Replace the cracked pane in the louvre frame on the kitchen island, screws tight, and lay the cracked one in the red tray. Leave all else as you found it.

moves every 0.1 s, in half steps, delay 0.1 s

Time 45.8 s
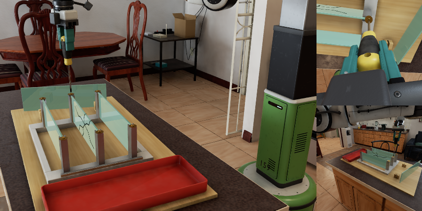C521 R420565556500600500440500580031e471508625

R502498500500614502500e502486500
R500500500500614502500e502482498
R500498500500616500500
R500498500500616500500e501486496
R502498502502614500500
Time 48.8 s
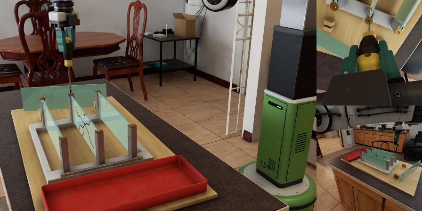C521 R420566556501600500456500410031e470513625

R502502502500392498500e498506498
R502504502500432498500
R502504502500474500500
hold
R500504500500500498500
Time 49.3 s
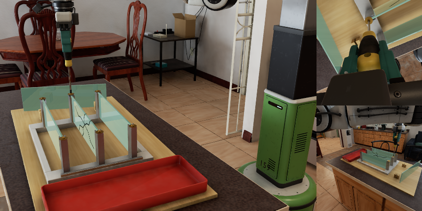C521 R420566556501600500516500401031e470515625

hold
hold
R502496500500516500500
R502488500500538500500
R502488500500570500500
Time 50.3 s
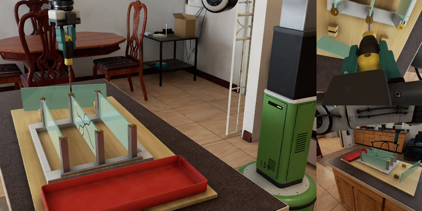C521 R420564556501600499427500432031e470513625

R500500500502616500500e502486500
R500498500502614500500
R500498500500614500500e502486500
R500498500500614500500
R500498500500616500500e502486500
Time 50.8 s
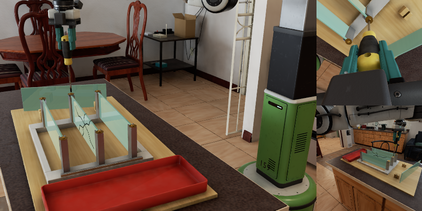C521 R420564556500600500404500529031e471510625

R502500500502616500500
R502500500502614500500e502482498
R500498500500614500500
R500498500500616502500e502482498
R500500500500616500500
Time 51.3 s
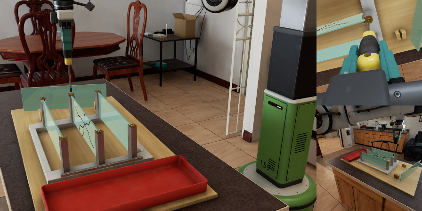C521 R420564556500600500477500597031e471506625

R500498500500614500500e503480496
R500498500500614500500
R502498502502616500500
R502498500502616500500e503478494
R500498500502614500500
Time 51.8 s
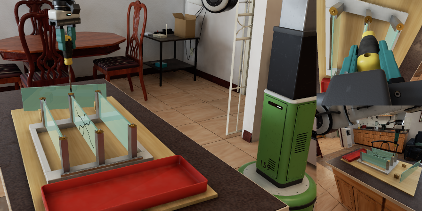C521 R420565556500600501573499568031e472502624

R500500500500608502500
R500506500500576502500e502490498
R502512500
R502510500500470500500
R500504500500426498500e497516504
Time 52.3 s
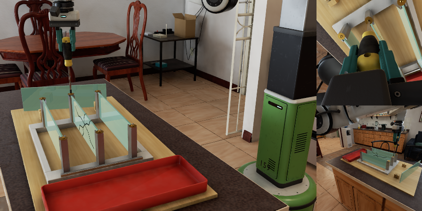C521 R420566556500600501599500510031e472499623

R500502500500438498500
hold
hold
hold
R502502500500454500500
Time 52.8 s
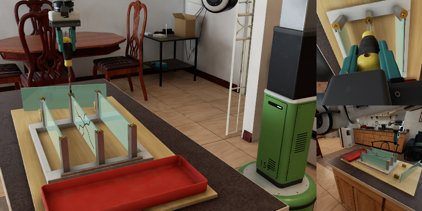C521 R420566556500600501590499544031e472500623

R502502500498408500500e499514506
R500502502498388498500
R500502500500386498500e498516502
R502502500500386500500
R502502500500386500500e499520506
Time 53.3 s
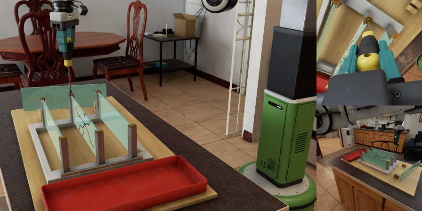C521 R420566556499600501529499596031e472504624

R500502500498386498500
R500502500500386498500e498516502
R502502500500386498500
R502502500500386498500e500512502
R502502500498388498500
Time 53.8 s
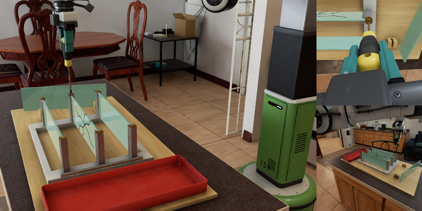C521 R420566556499600500434499575031e471508625

R502502500498388498500e500512502
R502502500500388498500
R502502500500388500500e498512500
R502502500500388500500
R502502500500388498500e498510498
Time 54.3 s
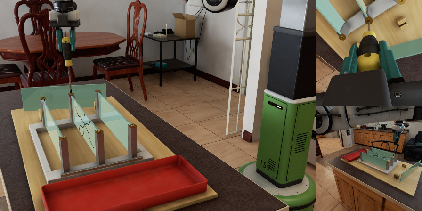C521 R420566556500600499401500483031e471511626

R500502500500388498500
R502502500500388498500e498508498
R502502500500390498500
R502502500500398500500e498504498
R502500500500442498500
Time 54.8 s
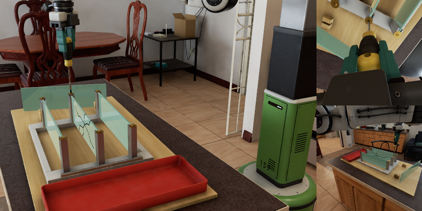C521 R420566556501600500461500408031e470514625

R502498500500488498500
R502490500
R502482500500504500500
R500476500
R500476502
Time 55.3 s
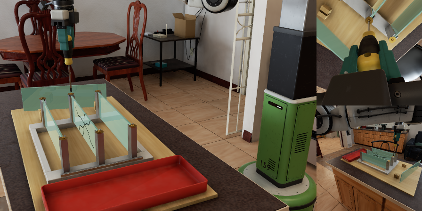C521 R420564556501600500474500403031e470513625

R500484500
hold
R500498500
hold
R503498496500504500500
R513500472500526500500
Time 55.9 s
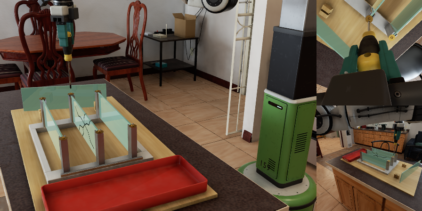C521 R420561556501600500474500404031e470511625

R526500444500552500500
R536500419500574500500e482486452
R543500406500588500500e481480444
R544500400500596500500e481480436
R546500400500598500500e483482434
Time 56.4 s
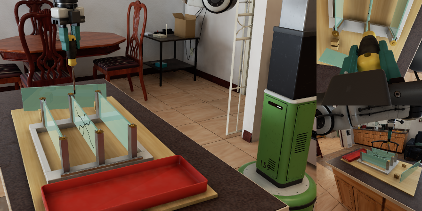C521 R428561538501600500425500434031e467509616

R546502400500598500500e486484431
R546500398500596500500e487484423
R546498400500596500500e490482417
R546500400500598500500e494484416
R546500400500598500500e498484415
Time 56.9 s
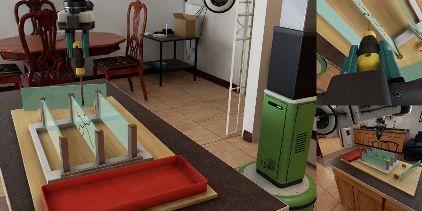C521 R440562511500600500401500516031e464504597

R546500400500598500500
R544498400500598500500
R544500400500596500500e512488405
R543500402502594502500e520484406
R542500410500588502500e522490410
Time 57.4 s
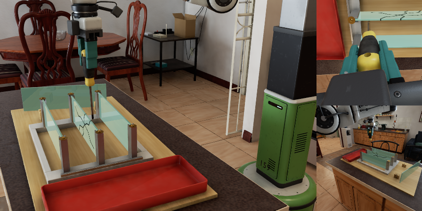C521 R451562485500600500450500586031e465501572

R532504430500568500500
R520506455500546500500
R510504477500524500500
hold
hold
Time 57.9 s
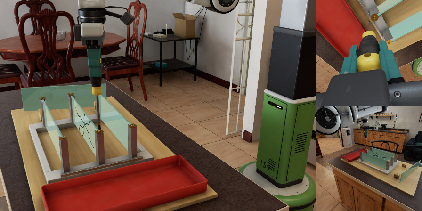C521 R458563471500600501493499600031e469501556

hold
R500502510498500502500
R499504520
R498504526500500502500
R499504520
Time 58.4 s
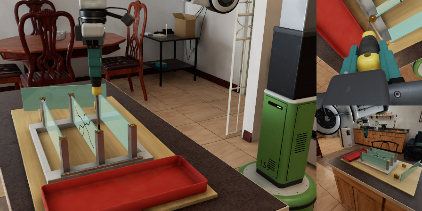C521 R457564473499600500493500600031e468501559

R500508512
R499510504
R500510500
R500510500500492500500
R500506500500454500500e498506500
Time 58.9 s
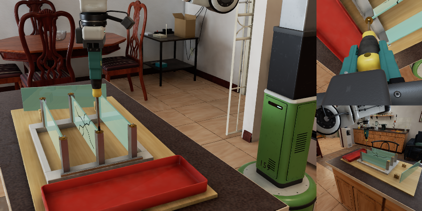C521 R457566476499600500493500600031e467502561

R500504500500412500500
R500504500500390500500e495516503
R500502500498392500500
R500502500498430502500
R500502500500470502500e500500502
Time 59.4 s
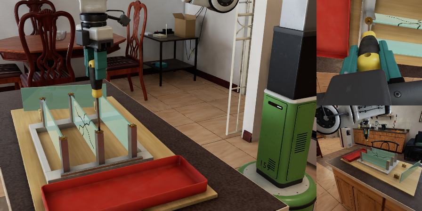C521 R457567476499600499425500567031e466505562

hold
R500502500
R500502500498494500500
R500502500498454500500
R500502500500412500500e497514504
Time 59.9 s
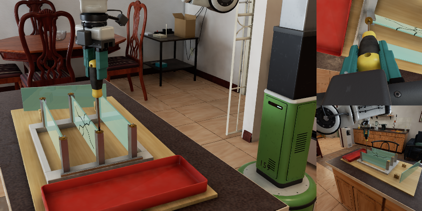C521 R457567476499600499420499561031e466505562

R500502500500390500500e498512502
R500502500500384500500
R500502500498384500500e497514506
R500502500498384500500
R500502500498384500500e498512502
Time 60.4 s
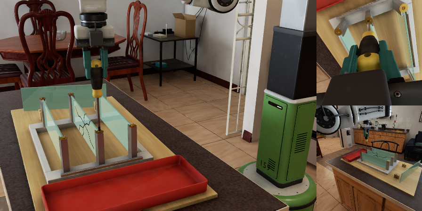C521 R457567476500600499404500473031e466508562

R500502500500384500500
R502502500500384500500e500510502
R502502500498384500500
R500502500498384500500e498512498
R500502500500386500500
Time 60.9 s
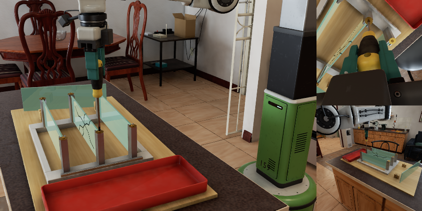C521 R457567476501600500486500401031e465511562

R500502500500386500500e500506498
R500502500498384500500
R500502502498384500500e499504504
R500502500498384500500
R500502500500384500500
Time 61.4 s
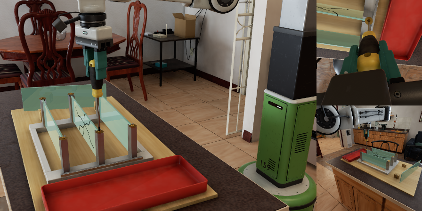C521 R457567476501600501579500438031e465513561

R500502500500392500500e500504500
R502502500500432500500
R500502500498474500500
hold
R500502500500500500500
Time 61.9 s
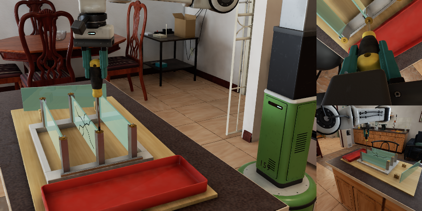C521 R457567476500600501600500496031e465514561

hold
R502502500500504500500
R500496500500516500500
R500488500500536500500
R500488500500570500500
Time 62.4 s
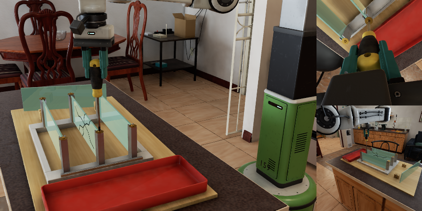C521 R457566476500600501599500488031e465514561

R502492500500598500500e501490506
R500498500500612500500e501488506
R500498500500614500500
R500498500500614500500e500492502
R500500500500614500500
